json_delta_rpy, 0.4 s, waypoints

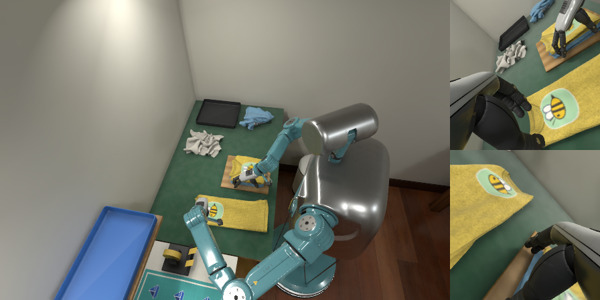R 402 -33 34, 0 0 -100, 93 36 0, 96, tips 15 -12 123, 22 106 124, 4 107 125. L 489 238 158, 0 0 -100, -50 87 0, 39, tips 15 -20 124, 21 -74 125, 4 -74 126. Base. Camera 164 594 1195, 30 -54 -78, -90 -43 -5

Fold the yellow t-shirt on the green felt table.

{"right": {"position": {"x": 0.5, "y": -3.4, "z": 0.1}, "rotation": {"roll": 0.0, "pitch": 0.0, "yaw": -0.5}, "thumb": {"thumb_x": 0.0, "thumb_y": 0.0, "thumb_z": 0.6}, "index": {"index_x": -0.1, "index_y": -0.7, "index_z": -0.1}, "middle": {"middle_x": -0.2, "middle_y": -0.4, "middle_z": 0.0}}, "left": {"position": {"x": 0.1, "y": -0.1, "z": -0.2}, "rotation": {"roll": 0.4, "pitch": 0.4, "yaw": -0.1}, "thumb": {"thumb_x": 0.2, "thumb_y": -0.4, "thumb_z": 0.0}, "index": {"index_x": 0.0, "index_y": 0.2, "index_z": 0.0}, "middle": {"middle_x": 0.0, "middle_y": -0.1, "middle_z": 0.0}}, "base": {"forward": -0.1, "left": -0.3, "turn_left": 0.0}}
